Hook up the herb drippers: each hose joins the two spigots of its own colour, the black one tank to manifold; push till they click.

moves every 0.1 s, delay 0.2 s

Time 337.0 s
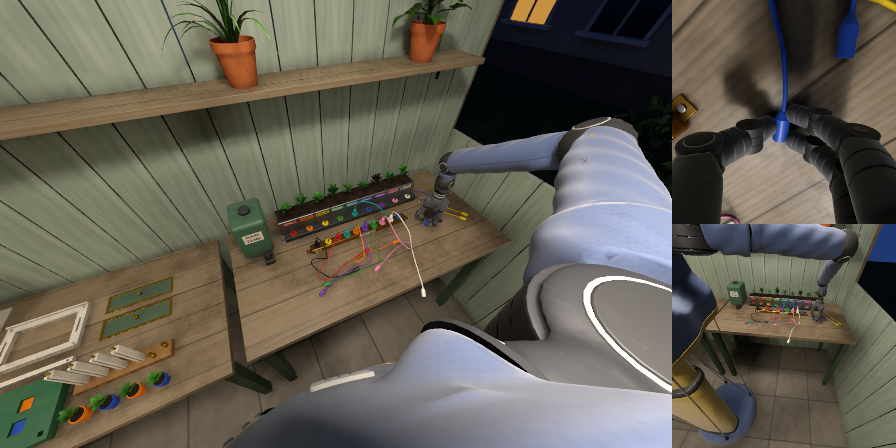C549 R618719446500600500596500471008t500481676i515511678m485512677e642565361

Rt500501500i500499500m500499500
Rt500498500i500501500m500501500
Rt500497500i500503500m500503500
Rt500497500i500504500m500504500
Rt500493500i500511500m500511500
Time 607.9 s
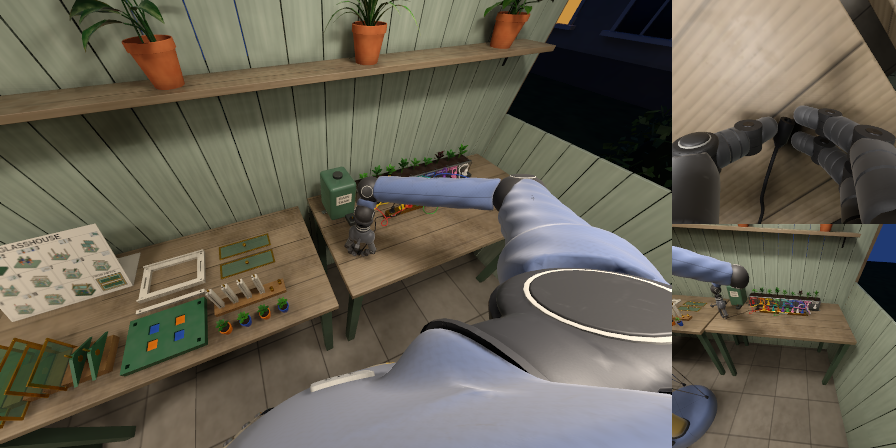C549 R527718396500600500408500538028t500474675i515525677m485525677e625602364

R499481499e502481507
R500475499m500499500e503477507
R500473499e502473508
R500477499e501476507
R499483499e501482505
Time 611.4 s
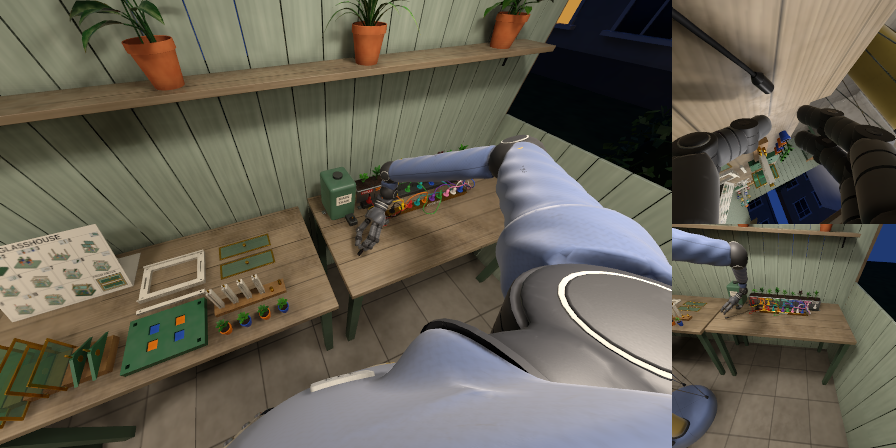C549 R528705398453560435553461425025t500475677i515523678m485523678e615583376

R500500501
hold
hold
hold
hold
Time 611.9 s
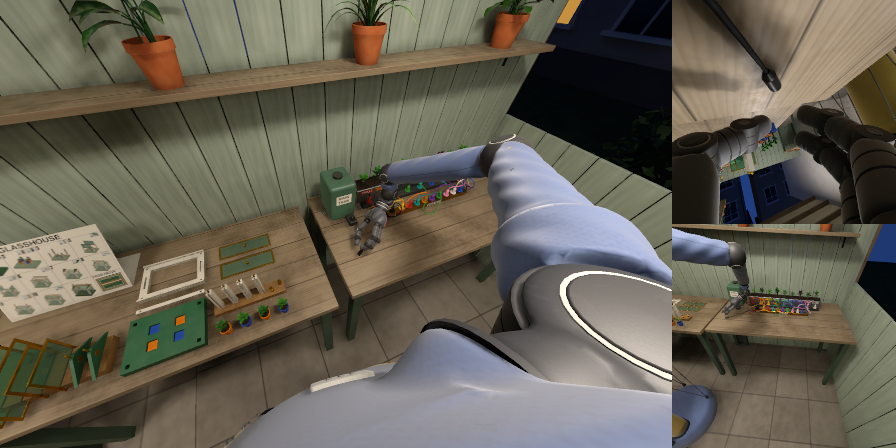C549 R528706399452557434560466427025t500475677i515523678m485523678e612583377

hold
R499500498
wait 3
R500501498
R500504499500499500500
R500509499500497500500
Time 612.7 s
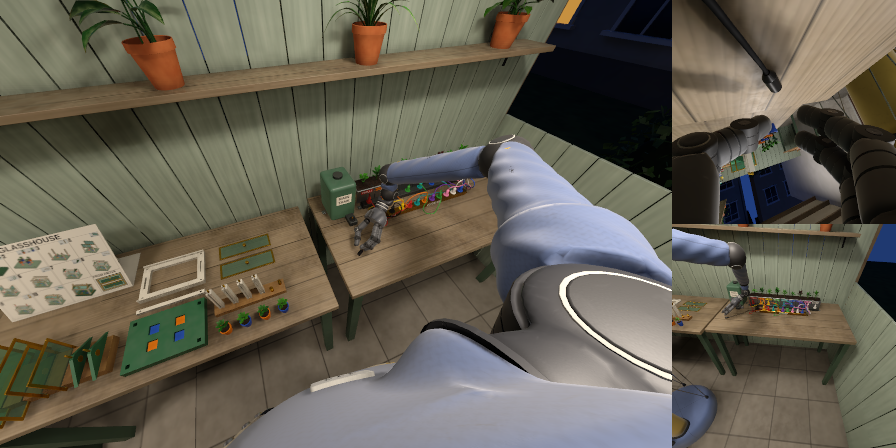C549 R528706399452557434560466427025t500475677i515523678m485523678e612584377

R499513499501496499500
R498516498501497499500
R499515499500497500500
R500513498
R500511498t500501500
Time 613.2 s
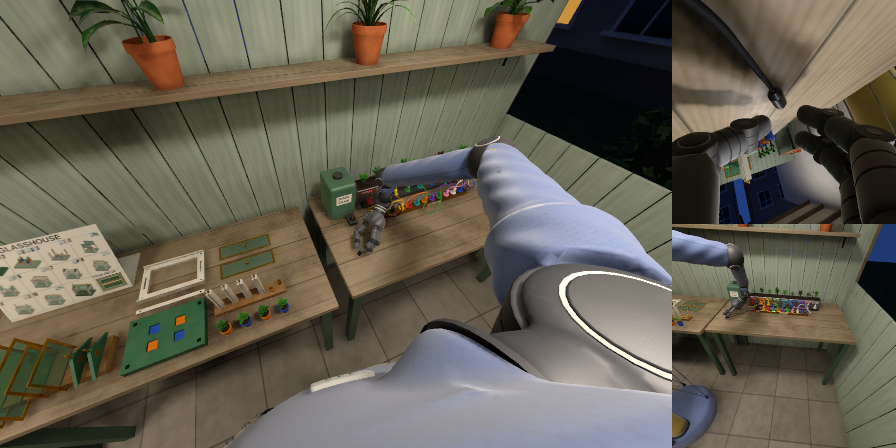C549 R528714399455558431563466430025t500475677i515523678m485523678e602587380

R500508497t500505498i500497499m500497499
R501506497t500508497i500493498m500493498
Rt500516494i500486495m500486495
Rt500522490i500480492m500480492
Rt500521490i500480492m500482493
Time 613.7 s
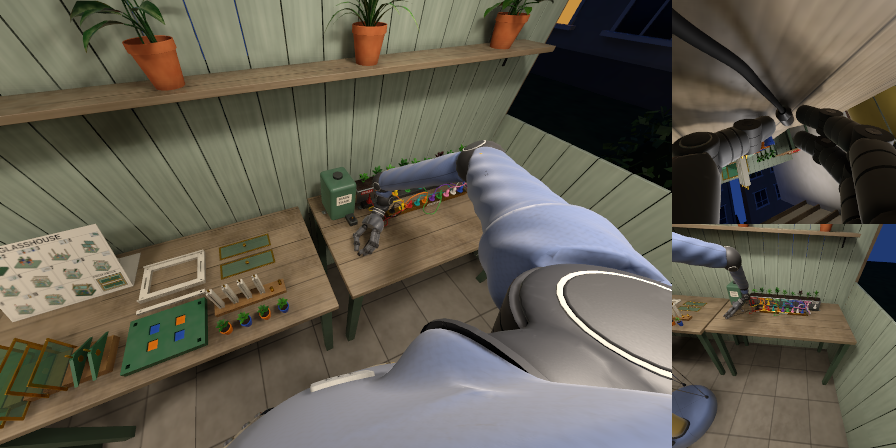C549 R528718400456557431565467431013t500483673i515519677m485519677e600590381

Rt500517492i500478492m500487496
Ri500476491
Ri500475490
Rt500517492i500474490m500494497
hold
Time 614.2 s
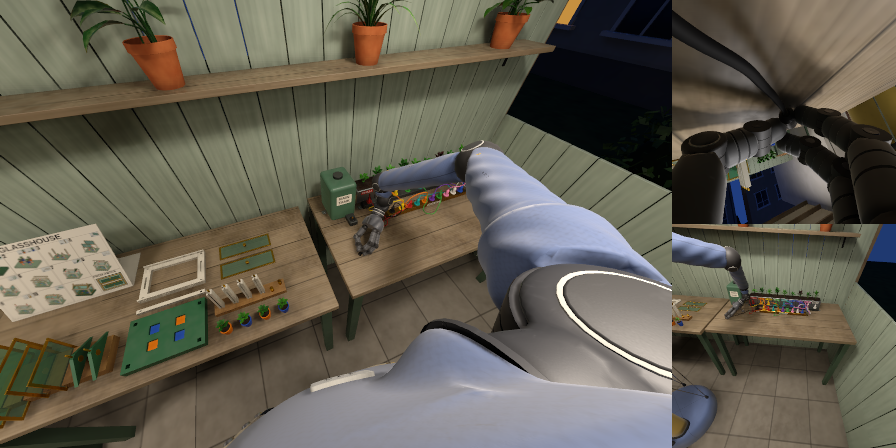C549 R528718400456557431564466431000t500491671i515519677m485502672e599589381

hold
R501502498
hold
R502502498t500518491i500473488m500493497
hold
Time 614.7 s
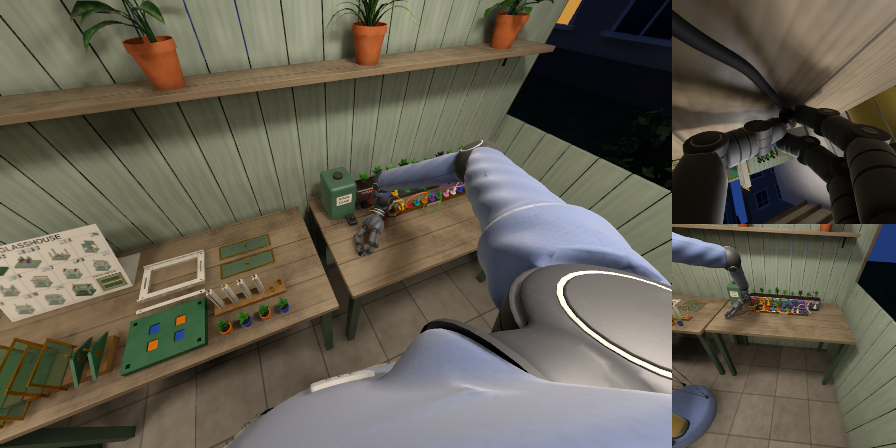C549 R528718400456557431564466431000t500491672i515519677m485502672e599589382

R502502499
hold
R502501499
R501499498i500471488
R501496498
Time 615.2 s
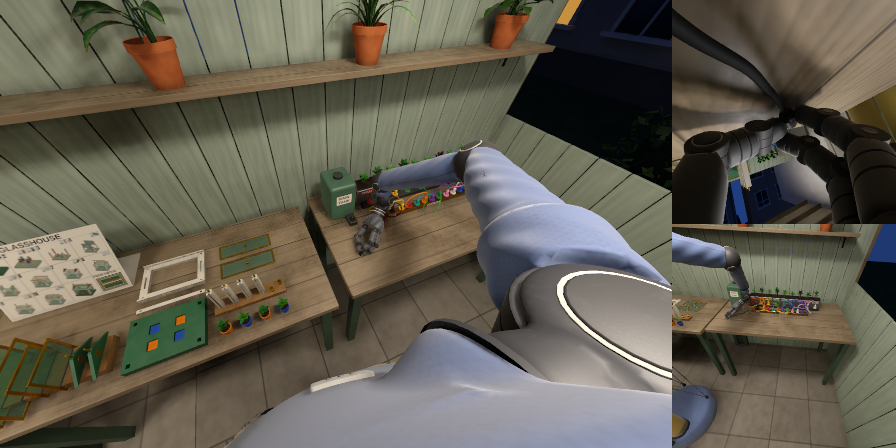C549 R529718401456557430564466431000t500491672i515519677m485502672e598589382

R500492498
R499488497t500517492i500473489m500494498
R500488497t500512495i500477491m500498500
R500490498t500506498i500482493m500502501
Rt500504499i500484494m500504502
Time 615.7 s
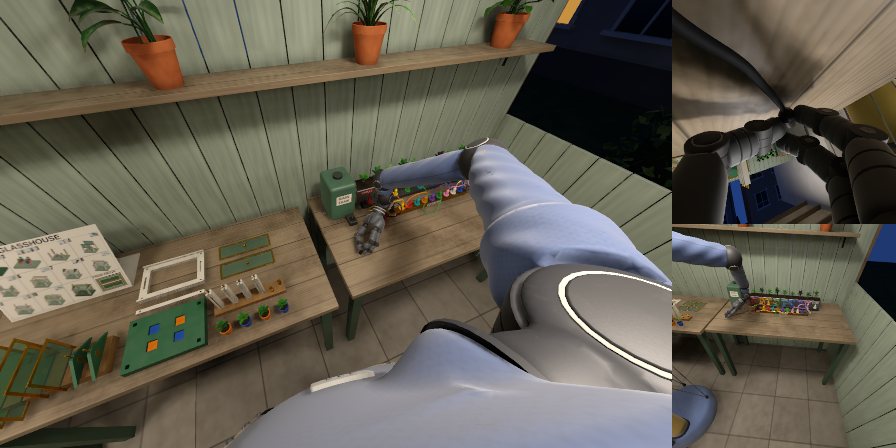C549 R529715400456557431564466431000t500490673i515518678m485502673e602587381

R499497499t500505498m500503501
Rt500507497i500484494m500501501
hold
R500497498
R500492499
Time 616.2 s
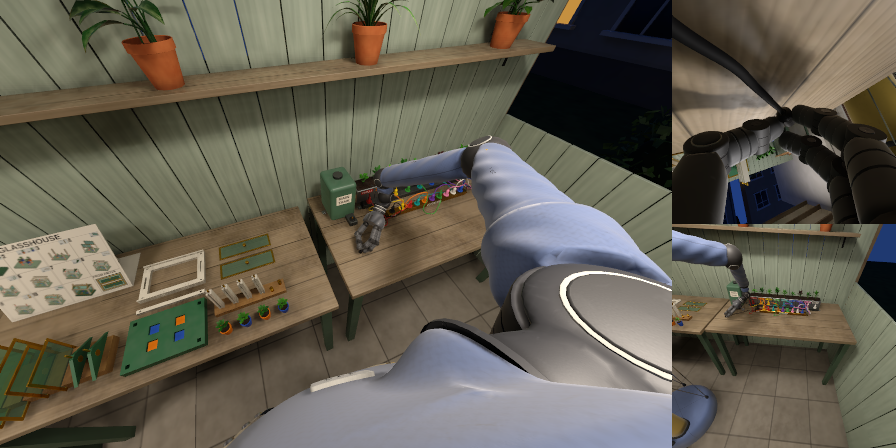C549 R529713400456557431564466431000t500488675i515517678m485505674e602586381

R499486501501500500500
R499482502506499502500
R500479503513498503500e531480491
R501477505522496505500t500511496i500484494m500498499e546472483
R501477507530495507500t500514494i500481492m500495498e556473475
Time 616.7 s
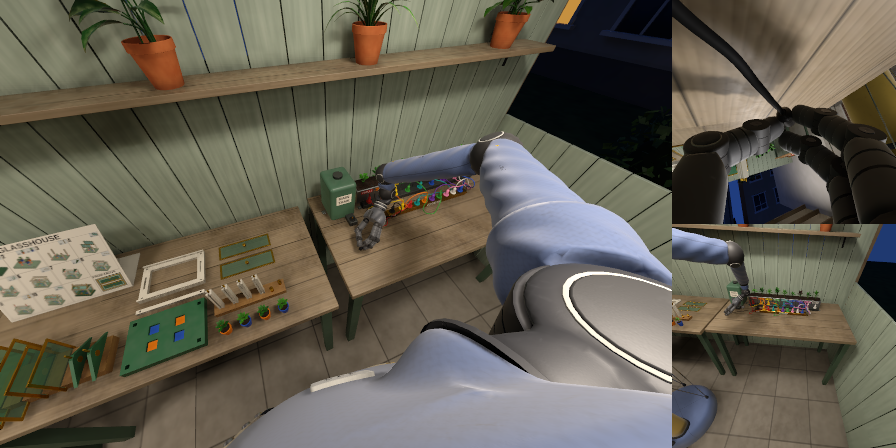C549 R529707402456563436566475429000t500488675i515517678m485505674e612580378

R500478510536493506500t500517492i500478491m500493497e556475470
R499479513540490504500t500519490i500475489m500492496e550478468
R498481517543488502500t500521488i500473487m500491495e541480472
R499484520543487498500t500522488i500471487m500491495e532486476
R499488521543486494500
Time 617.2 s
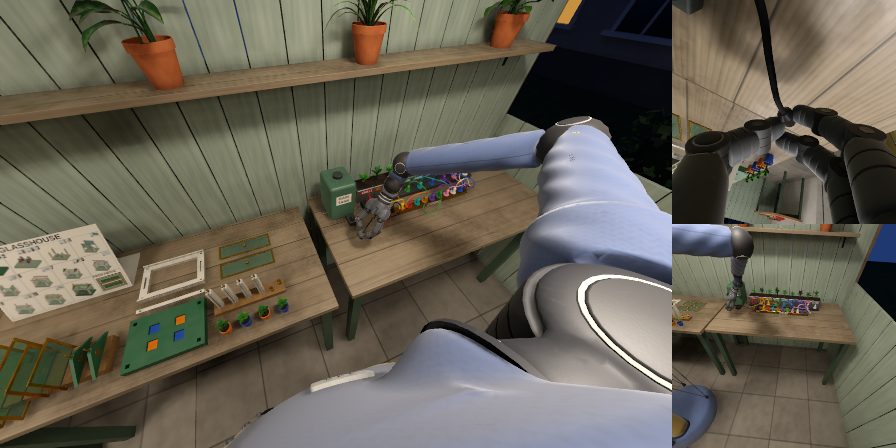C549 R528696411456588482578527443000t500490674i515517678m485501673e639565364

R499494521542486490500t500522488i500470486m500491495
R499498522540486487500
R499502520537487485500
R500506517530491485500
R501510514522494488500
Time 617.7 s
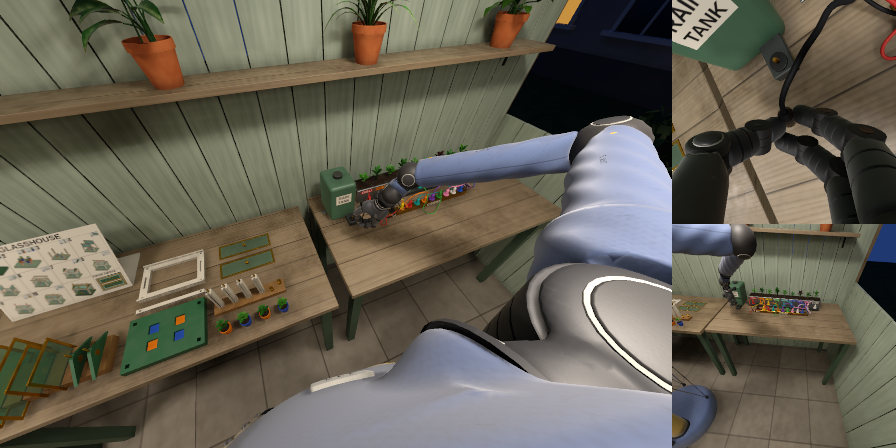C549 R528693425470586540593536494000t500490674i515517679m485501672e645565358

R500512514513496492500e489509508
R500515515e489506509
R500513513502500499500t500519490i500472487m500493497
R501510508t500517492i500474488m500495498
R500504504
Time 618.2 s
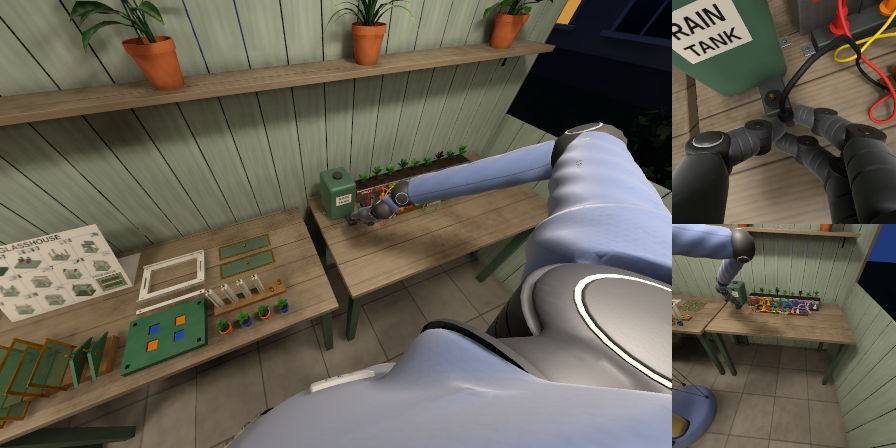C549 R529700434477579556597524506000t500490674i515517679m485501672e640569362

R500501500t500512495i500478491m500498500
Rt500507497i500482493m500502501
Rm500502501
R499498499t500508497
R497498501t500512495i500480492m500498499
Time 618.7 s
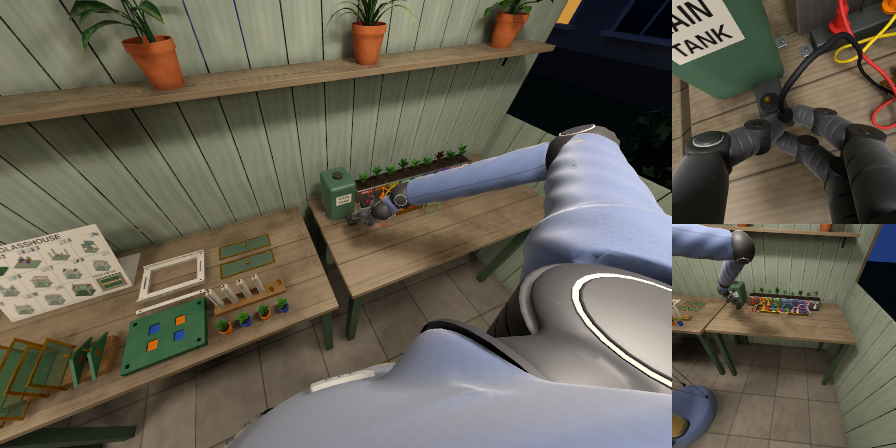C549 R529702435477579557597524506000t500489675i515517679m485503674e639570363

R494499503
R489500507501499499500t500513494i500479491
R484500511502498499500m500497499
R483500512502498499500
R485500511502499499500
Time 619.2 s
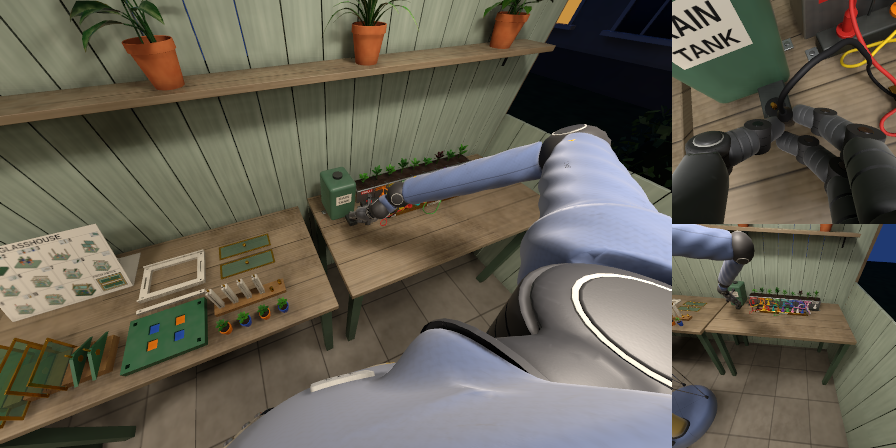C549 R525703439477579557597523507000t500489675i515517679m485502674e635571366

R488501507
R493501503
R497502500
R499503499
R500504499
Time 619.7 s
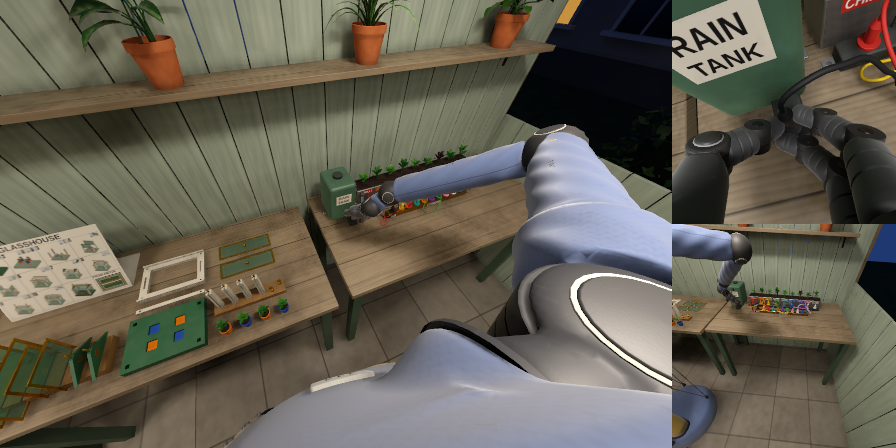C549 R520704442477578558597522509000t500489675i515517679m485502674e630573369

R500504499
R500504499
R499505499
R499506499t500514494i500478491
R499508500500499500500t500517492i500475489m500495497e494504503
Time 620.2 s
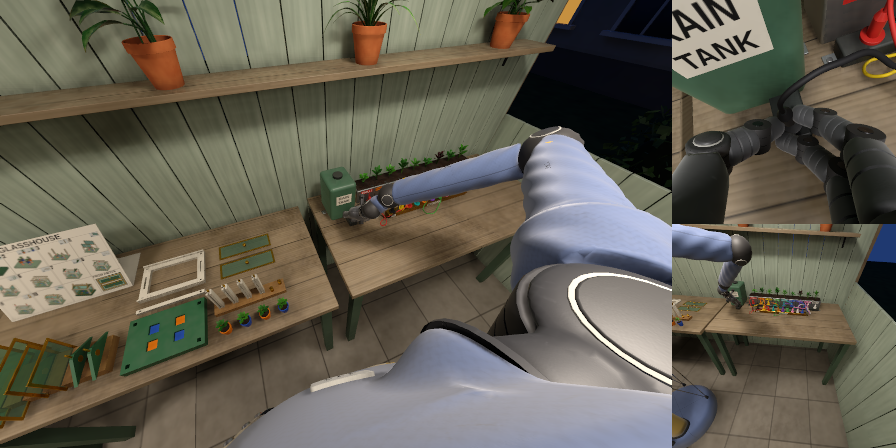C549 R520707443477578559597522508000t500489675i515517679m485502674e629575369

R499510500t500521489i500473487m500492495e494504503
R499512500t500524487i500470486m500489494
R499512500t500529483m500487493
R499509500t500531481i500467485m500485492
hold
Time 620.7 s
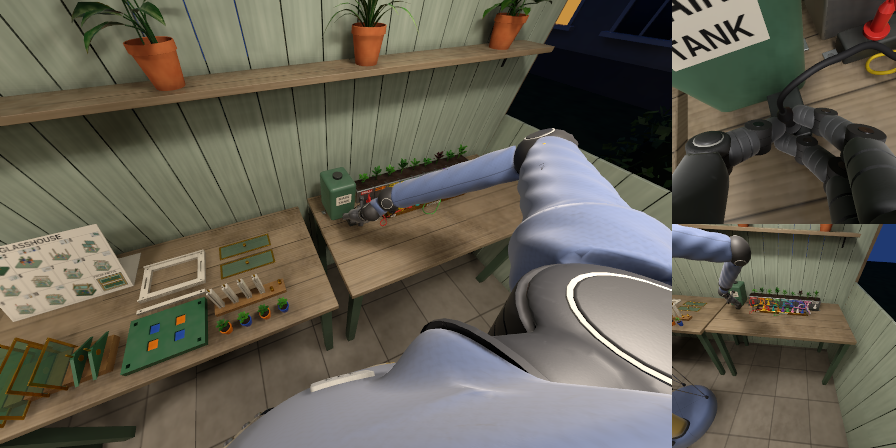C549 R520710444477577559597522509000t500490674i515517678m485500672e628576371

Rt500531481
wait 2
R499505499t500521489i500477491m500491495
R500501498t500505498i500494499m500498499
R499499498t500499500i500501500m500501500
R499499498t500498500i500502500m500502500
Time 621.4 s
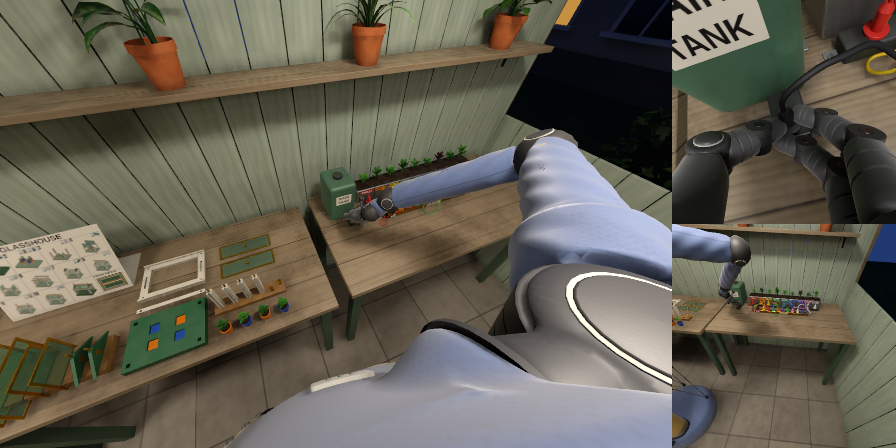C549 R520710444477577559597522509000t500491674i515517678m485499672e628576371

R499498498t500497500i500503500m500503500
Rt500494500i500504499m500508501
Rt500490501i500507499m500517503
R499496498t500490502i500505499m500517504
R501491494t500492502i500501500m500516505
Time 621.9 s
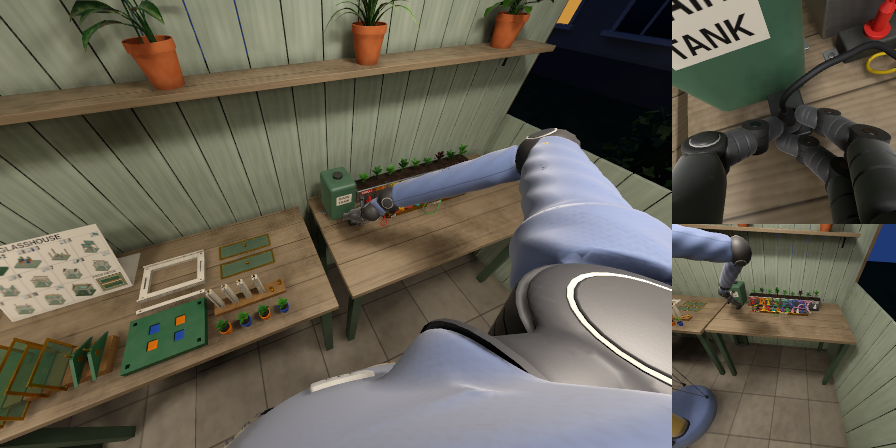C549 R520710442477578558597522509006t500485674i515522678m485505673e628575370

R503486490i500498500m500514504
R505475485m500506502
R507465481
R506455481m500499500e521480487
R505450485e519479487
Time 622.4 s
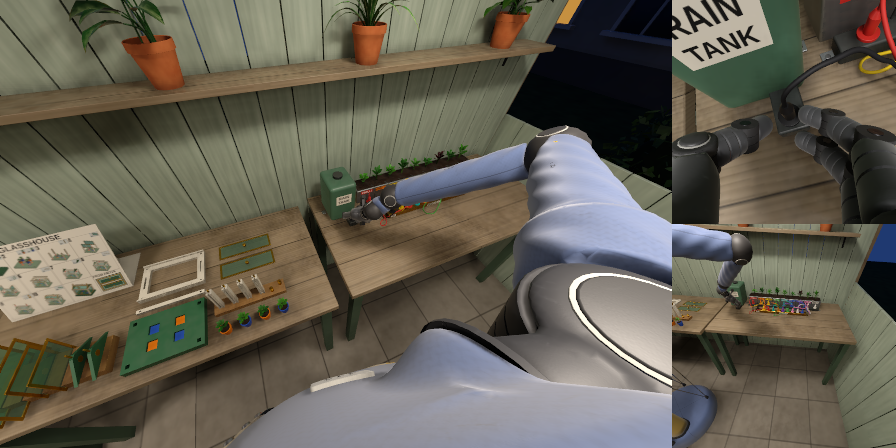C549 R522702437477578558597522509025t500476676i515524678m485524678e636571365

R509454491500501499500t500499500e518481487
R517460495501502498500e521485484
R532468499502502497500e528487477
R547475502502502497500e535488468
R558482503503502497500
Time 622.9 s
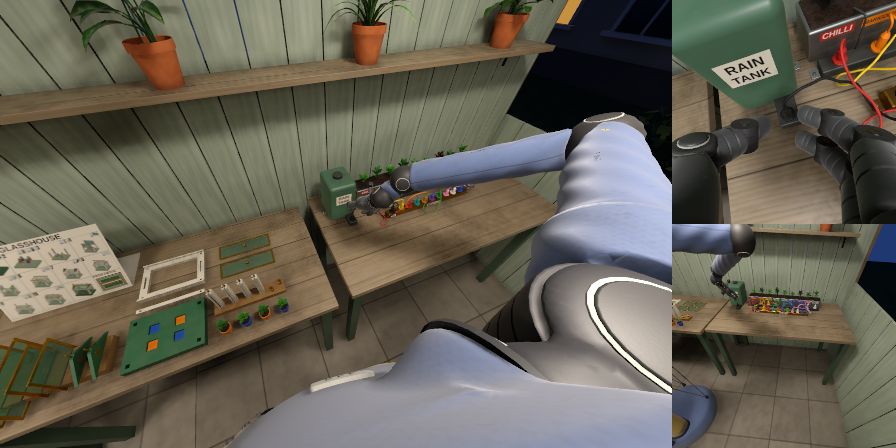C549 R529678432479577560598521508026t500475676i515523678m485523678e648561356

R564488504503503496500
R566492505503503496500
R566492506503503496500
R566492506504503497500
R566492506504502497500
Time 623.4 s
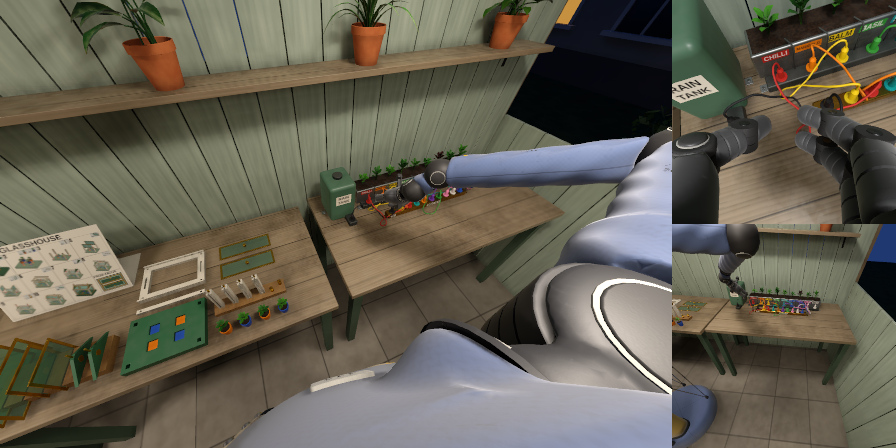C549 R563671436487575565599514505026t500475676i515523678m485523678e668558333

R566491505504503496500
R566492505503503496500
R566492505503503496500e517500461
R567491506504503496500e515502463
R566492506504503496500e513501467
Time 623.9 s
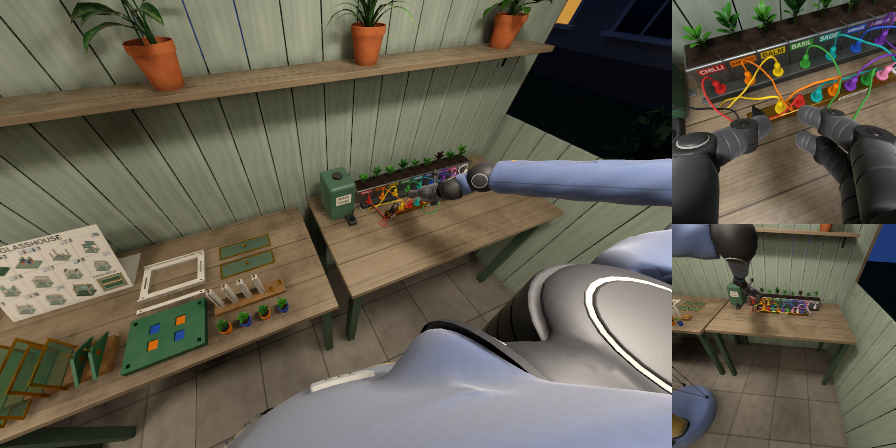C549 R600668440495572569600507500026t500475676i515523678m485523678e680557310

R564492505503503496500e510499472
R559492505503503497500e508500476
R551493504503502498500
R541495502
R532494502501501499500
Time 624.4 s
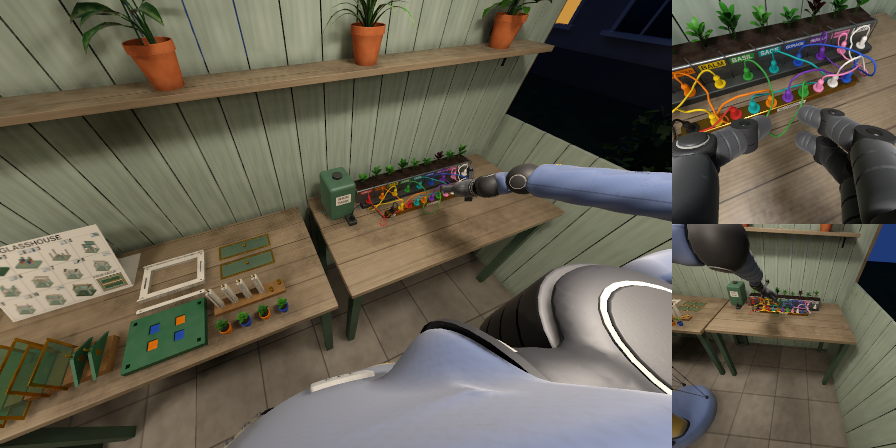C549 R635664445502568574600501496026t500475676i515523678m485523678e686557294

R522495501
R514497500
hold
R501498499
hold
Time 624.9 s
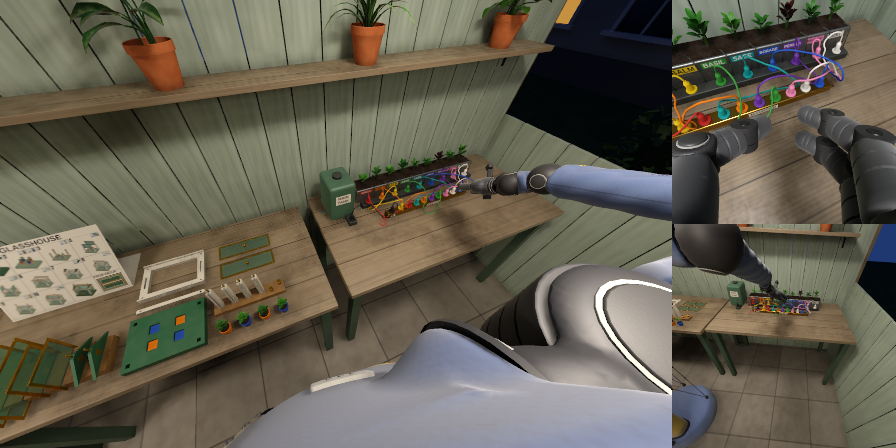C549 R649663446504567574600500495026t500475676i515523678m485523678e687556291

hold
hold
hold
hold
R498497499
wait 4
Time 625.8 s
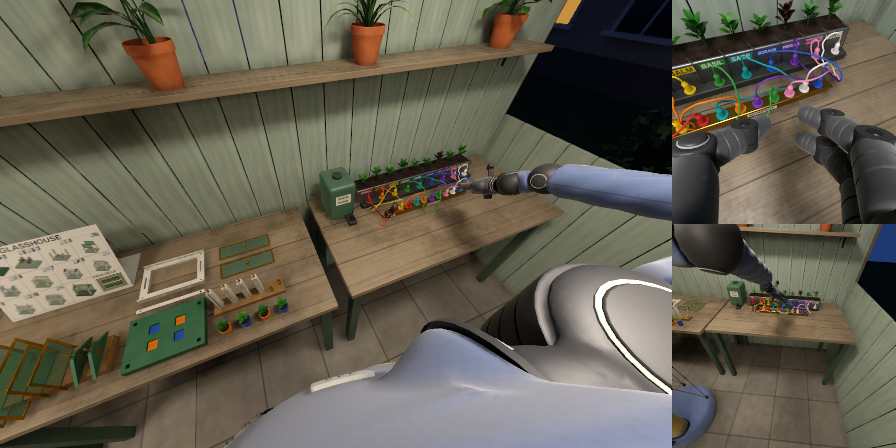C549 R649662446504567574600500495026t500475676i515523678m485523678e687556291

hold
hold
hold
hold
hold
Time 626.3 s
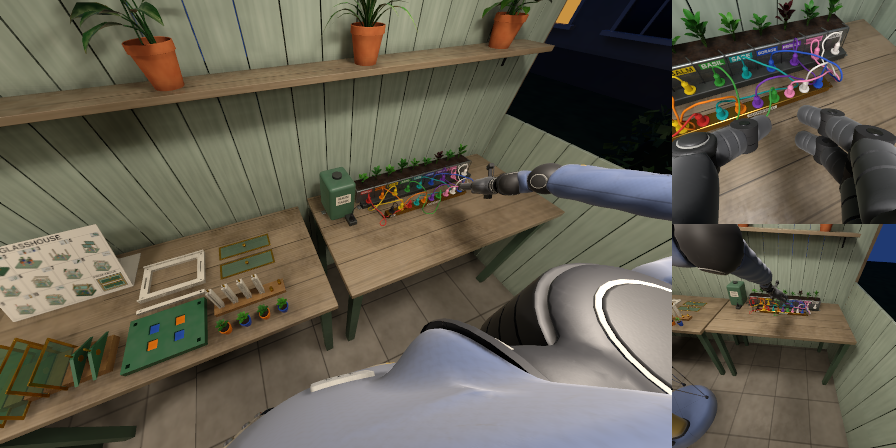C549 R649662446504567574600500495026t500475676i515523678m485523678e687556291

hold
hold
hold
hold
hold
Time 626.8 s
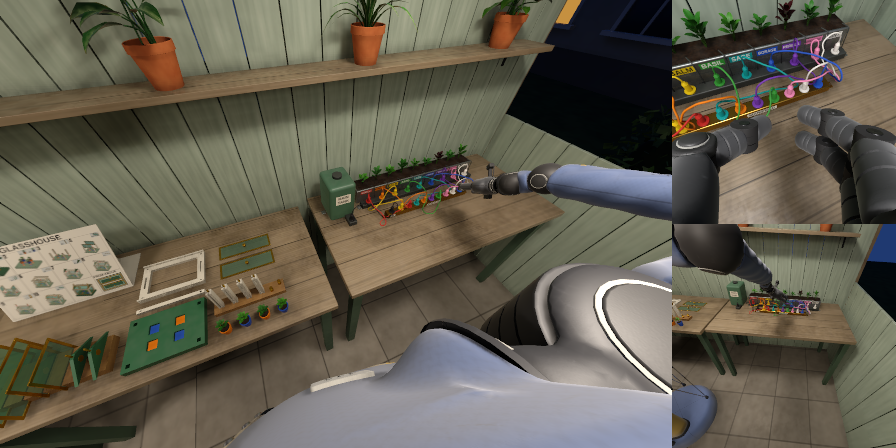C549 R649662446504567574600500495026t500475676i515523678m485523678e687556291

done
